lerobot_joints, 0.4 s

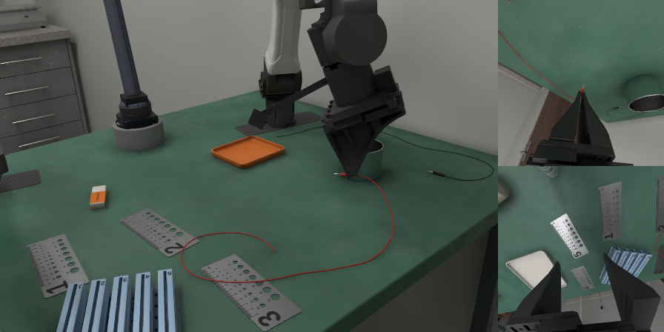R joints 1 22 78 77 89 -2, 399 -292 120, 6 1 -100, -7 100 1, 75. L joints 21 26 83 62 111 68, 450 177 71, 26 28 -92, -75 66 -1, 4. Camera 906 -202 342, -82 40 -41, 46 89 -4
{"right_j1.pos": 1.4, "right_j2.pos": 21.7, "right_j3.pos": 78.4, "right_j4.pos": 76.7, "right_j5.pos": 89.5, "right_j6.pos": -2.3, "right_grip.pos": 100, "left_j1.pos": 20.7, "left_j2.pos": 26.1, "left_j3.pos": 83.1, "left_j4.pos": 62.0, "left_j5.pos": 110.9, "left_j6.pos": 67.6, "left_grip.pos": 5}

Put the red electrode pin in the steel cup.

{"right_j1.pos": 1.4, "right_j2.pos": 21.7, "right_j3.pos": 78.4, "right_j4.pos": 76.7, "right_j5.pos": 89.5, "right_j6.pos": -2.3, "right_grip.pos": 100, "left_j1.pos": 15.0, "left_j2.pos": 11.9, "left_j3.pos": 100.7, "left_j4.pos": 54.9, "left_j5.pos": 106.7, "left_j6.pos": 49.3, "left_grip.pos": 0}
